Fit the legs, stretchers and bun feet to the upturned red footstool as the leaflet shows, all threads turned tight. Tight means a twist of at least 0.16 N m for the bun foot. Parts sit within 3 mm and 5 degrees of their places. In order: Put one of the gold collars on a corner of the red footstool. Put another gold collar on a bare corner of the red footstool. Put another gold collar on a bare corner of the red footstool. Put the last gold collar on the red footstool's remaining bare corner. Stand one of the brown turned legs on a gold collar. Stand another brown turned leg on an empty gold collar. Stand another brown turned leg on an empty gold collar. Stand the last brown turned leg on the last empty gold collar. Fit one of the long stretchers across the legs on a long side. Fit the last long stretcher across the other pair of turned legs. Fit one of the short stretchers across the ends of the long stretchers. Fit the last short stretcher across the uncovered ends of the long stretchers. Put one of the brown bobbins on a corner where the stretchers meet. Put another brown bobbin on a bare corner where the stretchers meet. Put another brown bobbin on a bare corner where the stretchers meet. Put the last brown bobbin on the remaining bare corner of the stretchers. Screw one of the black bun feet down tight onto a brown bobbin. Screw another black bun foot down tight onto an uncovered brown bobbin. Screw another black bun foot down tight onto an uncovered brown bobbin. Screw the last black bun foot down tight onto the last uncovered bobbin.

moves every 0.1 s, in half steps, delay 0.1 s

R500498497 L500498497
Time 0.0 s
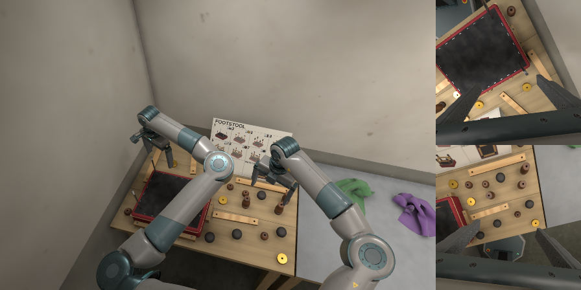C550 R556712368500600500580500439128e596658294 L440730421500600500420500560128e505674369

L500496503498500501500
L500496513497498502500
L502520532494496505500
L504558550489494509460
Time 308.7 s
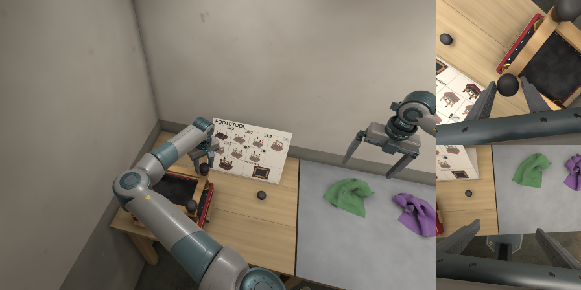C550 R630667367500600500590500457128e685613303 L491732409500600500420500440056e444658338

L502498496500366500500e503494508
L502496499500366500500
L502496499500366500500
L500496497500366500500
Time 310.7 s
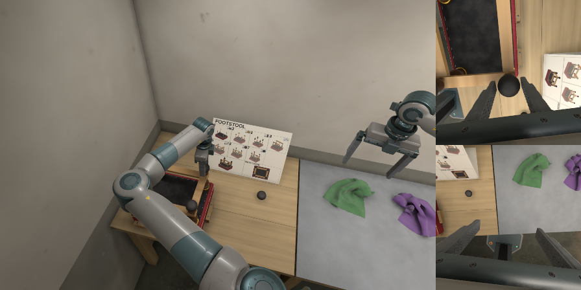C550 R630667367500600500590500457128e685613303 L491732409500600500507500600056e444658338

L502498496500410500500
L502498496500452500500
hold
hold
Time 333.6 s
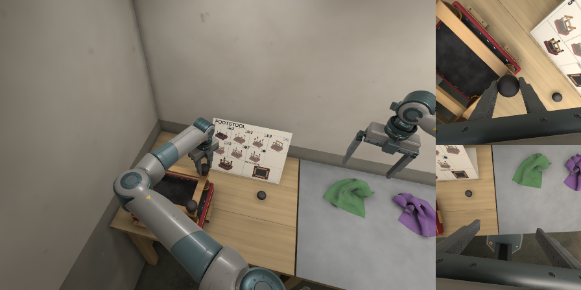C550 R630667367500600500590500457128e685613303 L491733409500600500582500557048e444658338

L501498494500632500500
L501498494500632500500
L501498494500632500500
L501498494500632500500
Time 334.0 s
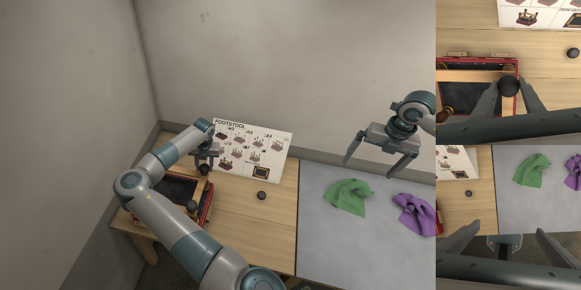C550 R630667367500600500590500457128e685613303 L491733409500600500599500483048e444658338

L499498493500632500500
L498498494500630500500e502494506
L498498494500630500500
L498498494500630500500
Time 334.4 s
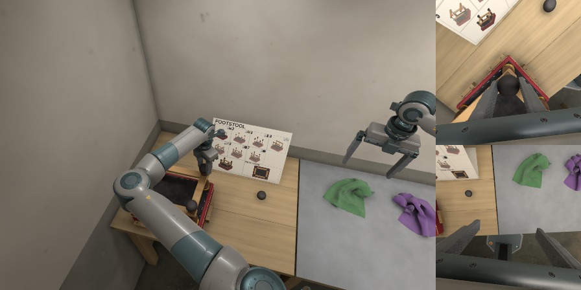C550 R630667367500600500590500457128e685613303 L492733409500600500558500418048e444658338

L498498494500632500500
L498498494500632500500
L499498496500632500500
L499498496500632500500
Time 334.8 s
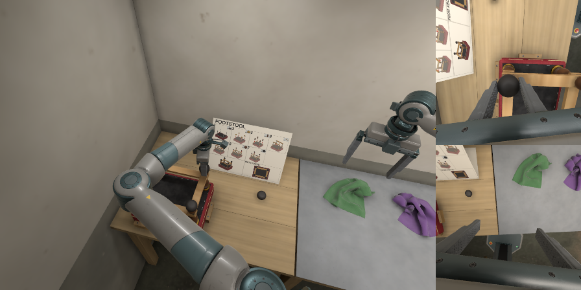C550 R630667367500600500590500457128e685613303 L492733409500600500483500401048e444658338

L498498497500630500500
L498498497500630500500
L498498497501630502500
L498498497501624502500e504498505
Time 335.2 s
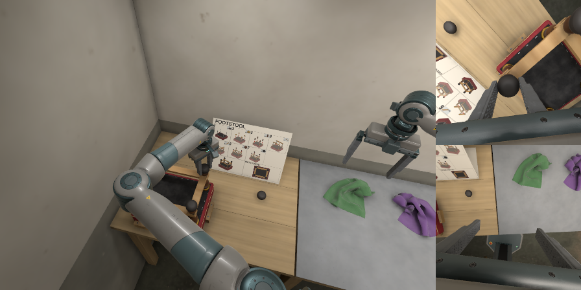C550 R630667367500600500590500457128e685613303 L492733409500600500419500441048e444658338

L498498497500590500500
L500498497500552500500
hold
L499498496
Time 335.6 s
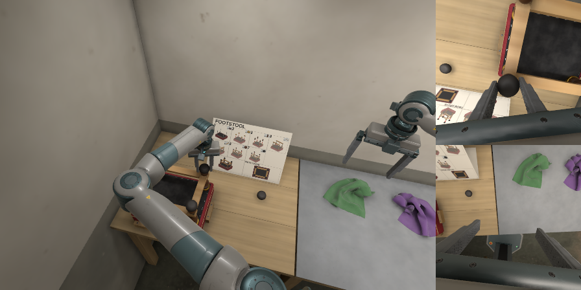C550 R630667367500600500590500457128e685613303 L491733409501600500400501493049e444658338

hold
hold
L499498496501504502514
hold
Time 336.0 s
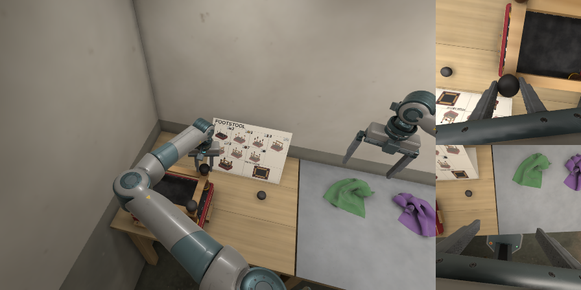C550 R630667367500600500590500457128e685613303 L491733409500600500400500496048e444658338

hold
L502496499
L502492499500500500500
L502474499
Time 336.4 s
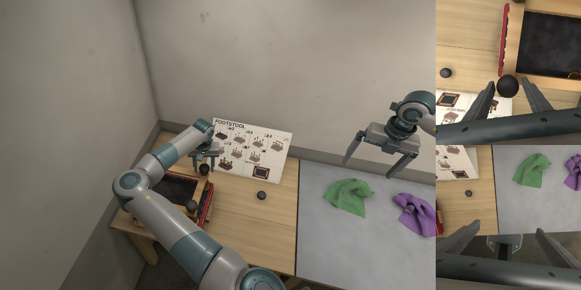C550 R630667367500600500590500457128e685613303 L491733409500600500400500498062e444658338

L503450498
L513418497500496500500
L527402496500490500500
L560428495500476500500
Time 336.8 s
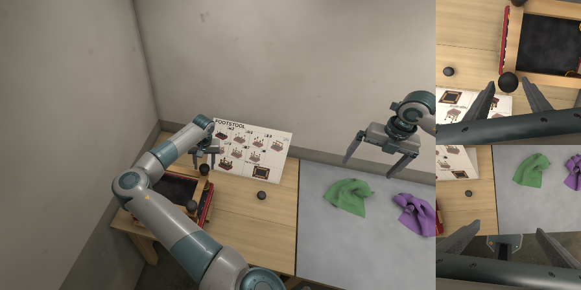C550 R630667367500600500590500457128e685613303 L492727409500600500400500497062e444656338

L589474496500464500503
L609518495498456501500e552506556
L617544496498454501500e557508559
L619554495500454500500e560512557
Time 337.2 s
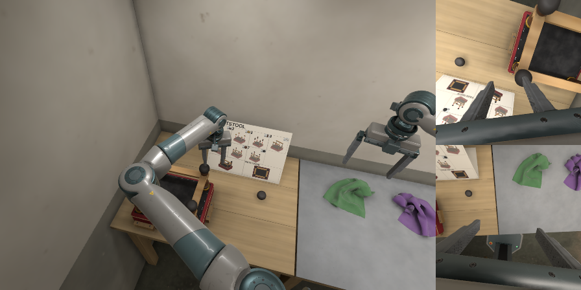C550 R630667367500600500590500457128e685613303 L504719409500600500402500480065e449656344

L619556495502454499500e566522557
L617556493502454499500e570528556
L617558493502454499500e575532556
L619558495502454499500e579528555
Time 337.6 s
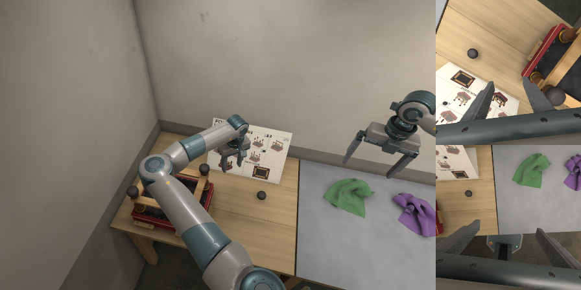C550 R630667367500600500590500457128e685613303 L524729408499600500411499454065e460658353

L619558495499452498500e586530554
L618558498500452497500
L617560496502454499500
L610570494502456499500
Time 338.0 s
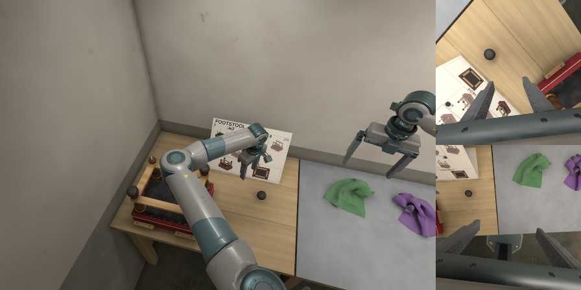C550 R630667367500600500590500457128e685613303 L545740408500600499428499431065e474663362

L599582496502460499500
L577602495500468500500
L556616496502478499500
L533626497502488499500
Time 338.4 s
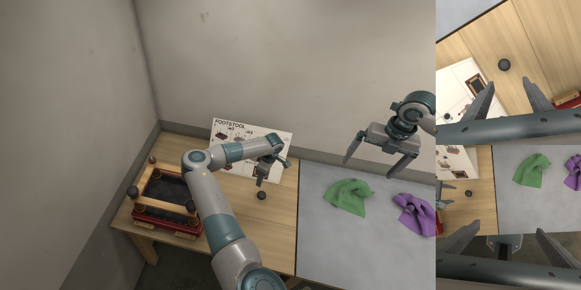C550 R630667367500600500590500457128e685613303 L562754408500600499447499415065e488672368

L516626498
L505610496
L500584497
L500550497
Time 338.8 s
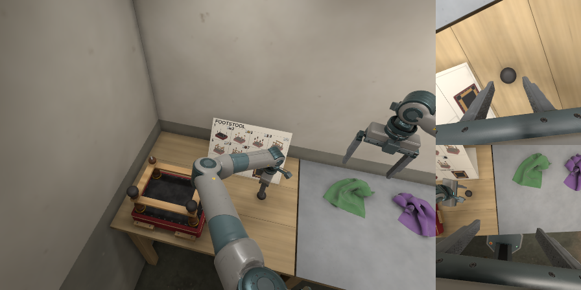C550 R630667367500600500590500457128e685613303 L566775408500600499452499412065e495683368

hold
L500504497
hold
hold
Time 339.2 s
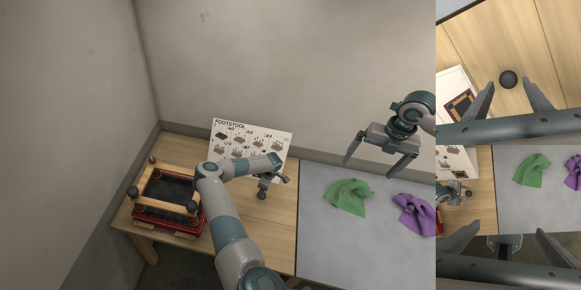C550 R630667367500600500590500457128e685613303 L566782408500600500451500413065e496686367

hold
L500508497
L500520497
L502532499
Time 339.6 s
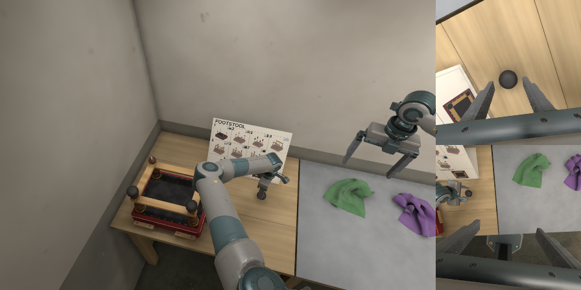C550 R630667367500600500590500457128e685613303 L566783408500600500451500413065e496686367

L502538499
L503538498
L502532496
L500520497
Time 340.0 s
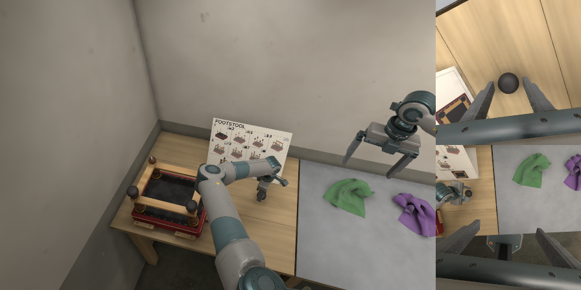C550 R630667367500600500590500457128e685613303 L566790408500600500451500413065e498689366

hold
hold
L500498497500500500460
L500498497500500500460
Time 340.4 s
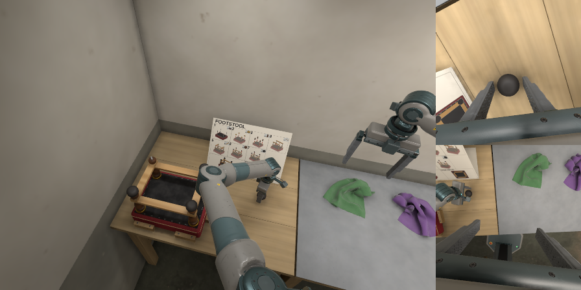C550 R630667367500600500590500457128e685613303 L566792408500600500451500413060e499691366

L500498497500500500460
L500498497500500500490
L500498497500500500490
L500498497500500500490
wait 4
L500472497
L500444497
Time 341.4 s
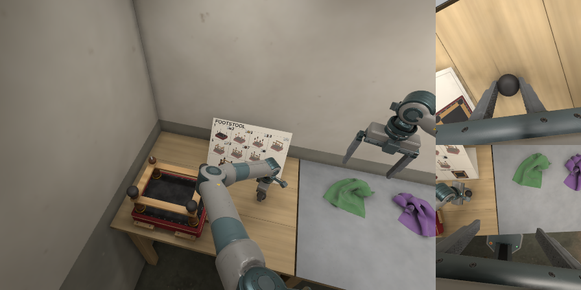C550 R630667367500600500590500457128e685613303 L566792407500600500451500413047e499691366

L500404500
L498378497500498500500e476438511
L493360498500496500500
L488356497498494501500
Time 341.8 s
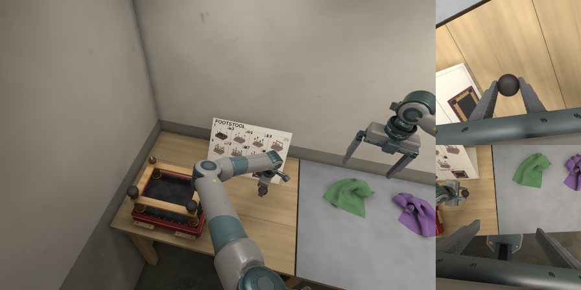C550 R630667367500600500590500457128e685613303 L566776408501600501452501412047e495684367

L480358498498494501500
L475358497498492501500
L464360500500488500500
L456362499498484501500
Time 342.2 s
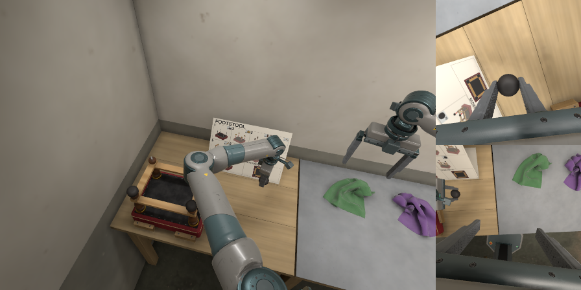C550 R630667367500600500590500457128e685613303 L562752408500600500456501410047e488672368

L442368500498480501500
L427376502498474501500
L408392504500468500500
L393412503500462500500e431460465
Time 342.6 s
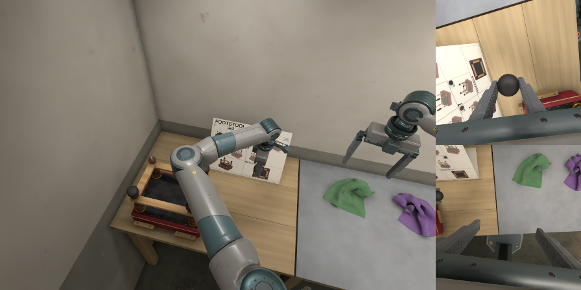C550 R630667367500600500590500457128e685613303 L552730409500600500468500405047e479663365

L378438505498458501500e424470456
L368462505498454501500e422478450
L363482504498452501500
L361492506501450502500
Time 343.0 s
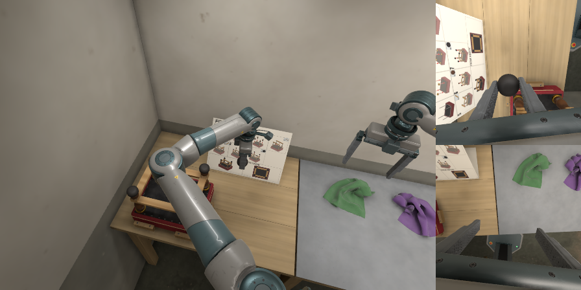C550 R630667367500600500590500457128e685613303 L531720410501600500492500400047e466657358

L360498507501450502500
L360500507501452502500
L358502505500452500500
L358502505500452500500
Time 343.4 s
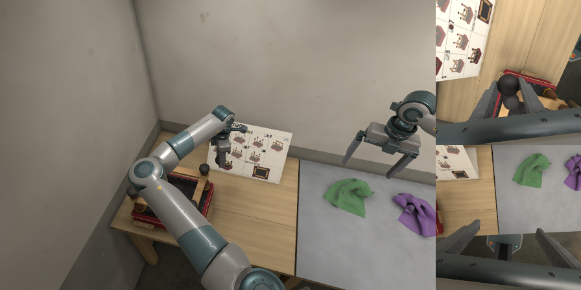C550 R630667367500600500590500457128e685613303 L506720412500600500522500402047e453656347

L360502507501450502500
L360500507501450502500
L360500507501450502500
L358500505501452502500
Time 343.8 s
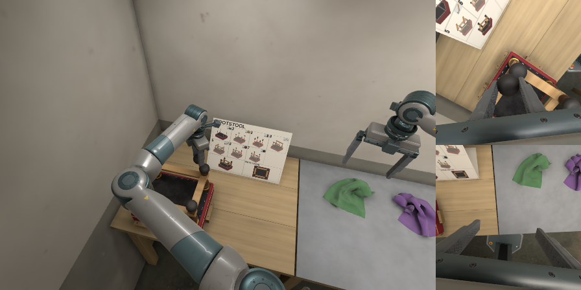C550 R630667367500600500590500457128e685613303 L482721414501600500549500413047e444656338

L358500505501452502500
L358502505500452503500
L358504505500452503500
L360506507501450502500
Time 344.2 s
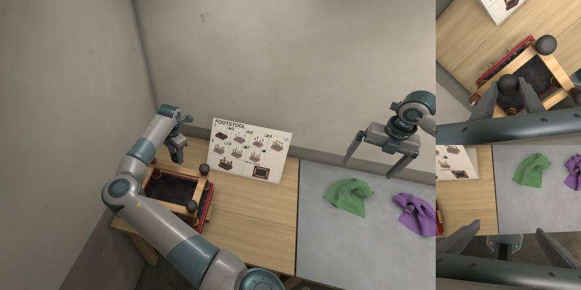C550 R630667367500600500590500457128e685613303 L457721415501600500572499431047e439656332

L360510507501450502500
L364514506501452502500e510500515
L388522504501462502500e513502523
L417528502501472502500e515502522
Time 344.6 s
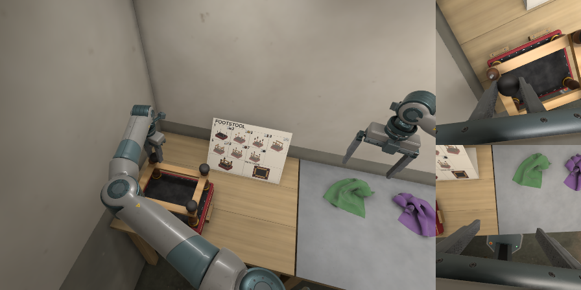C550 R630667367500600500590500457128e685613303 L434724417501600499589499454047e439656331

L454522500501484504500
hold
hold
hold
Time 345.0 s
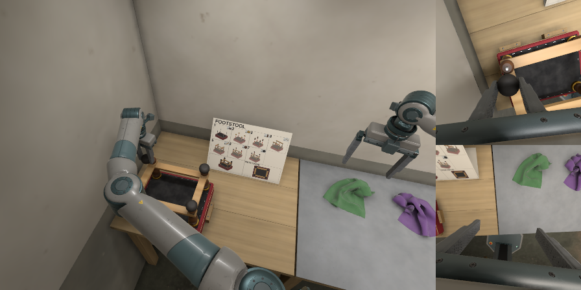C550 R630667367500600500590500457128e685613303 L425728418500600500593500463047e440656333

hold
hold
L510498515
L519498533
L521496539
